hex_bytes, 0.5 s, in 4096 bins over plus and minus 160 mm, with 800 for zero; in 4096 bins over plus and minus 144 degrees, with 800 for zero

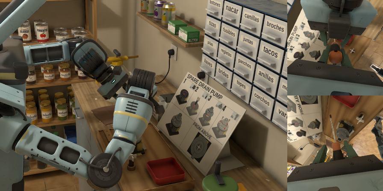R 15 611 1193, 1 81 58, -56 49 -67, 54. L -23 583 1199, 69 72 -8, -61 53 -58, 33. Base. Camera 877, 1 42 91, 100 -3 0

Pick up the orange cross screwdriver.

81682F6618018047EC80D800800800800800800FFF800800800
